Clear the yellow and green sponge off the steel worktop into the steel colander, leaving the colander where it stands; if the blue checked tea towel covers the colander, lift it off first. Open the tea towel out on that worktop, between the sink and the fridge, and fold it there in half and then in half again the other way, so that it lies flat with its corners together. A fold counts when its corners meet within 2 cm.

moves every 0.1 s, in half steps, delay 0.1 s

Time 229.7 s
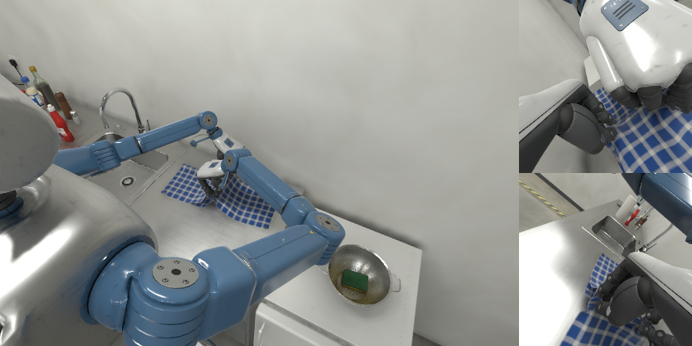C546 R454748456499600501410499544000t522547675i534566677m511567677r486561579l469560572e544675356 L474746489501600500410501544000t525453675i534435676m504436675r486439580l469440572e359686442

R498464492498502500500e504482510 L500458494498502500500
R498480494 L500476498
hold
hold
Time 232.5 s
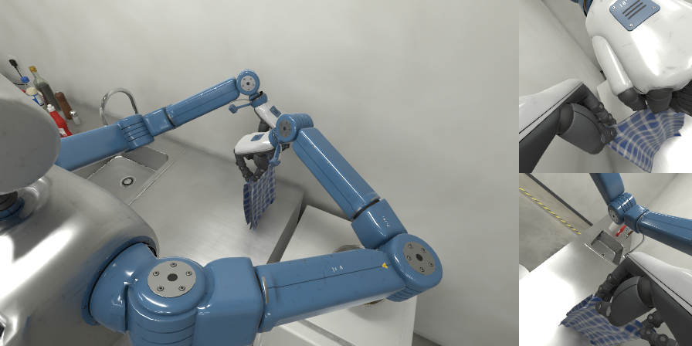C546 R499687423499600501411498545000t522547675i534566677m511567677r486561579l469560572e576643319 L520685455500600498411500545000t525453675i534435676m504436675r486439580l469440572e394661448

R586502454 L584496454e579474470
R586502454 L584496454e579466470
R586500454 L584496454e573450475
R582502454 L582498454e565434481
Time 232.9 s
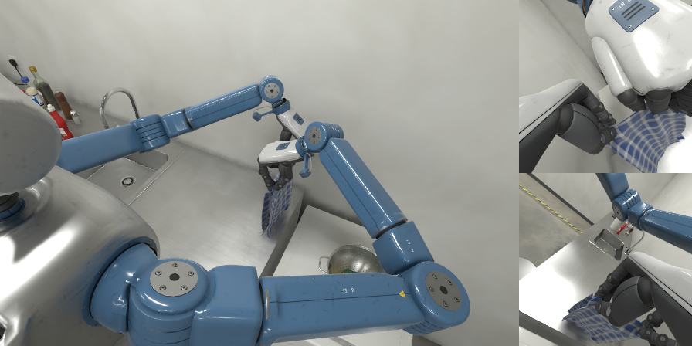C546 R520687412499600501411498545000t522547675i534566677m511567677r486561579l469560572e580640299 L542685444499600498411500545000t525453675i534435676m504436675r486439580l469440572e413653441

R568510461 L568506463e553436483
R553520469 L551516472502500496500e541450484
R535530480 L531526484e529472485
R520536489 L518532491e519486487
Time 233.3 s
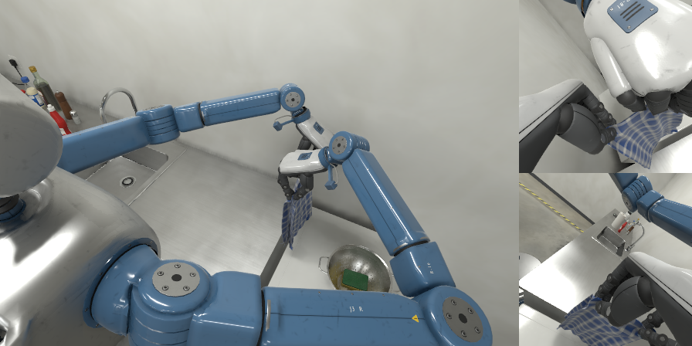C546 R532690406498600501411498545000t522547675i534566677m511567677r486561579l469560572e581639290 L554688438499600499411500546000t525453675i534435676m504436675r486439580l469440572e421644439

R508536496 L506534498e514492491
R500532498500500498500 L500528500e508494494
R498518498 L496516500e508494496
R498506496
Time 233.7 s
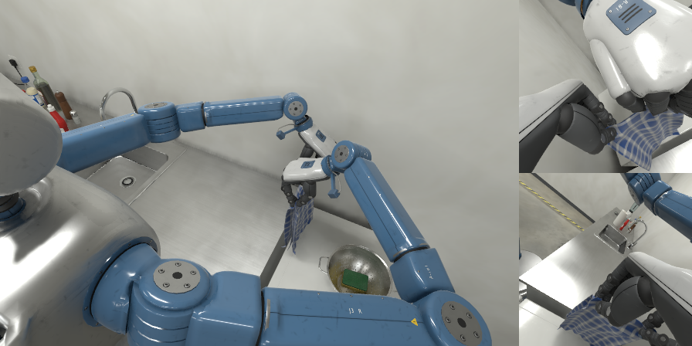C546 R535698405499600500411499545000t522547675i534566677m511567677r486561579l469560572e581641288 L556696437500600499411500546000t525453675i534435676m504436675r486439580l469440572e422641439

hold
hold
hold
hold
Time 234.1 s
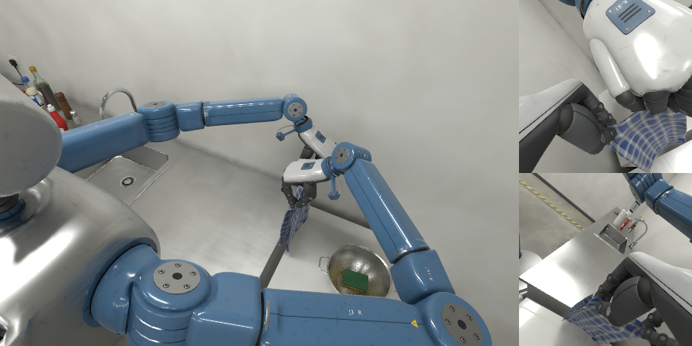C546 R535698405499600500411499545000t522547675i534566677m511567677r486561579l469560572e581641287 L557696437501600499411501546000t525453675i534435676m504436675r486439580l469440572e422640439

L494498502
hold
hold
hold
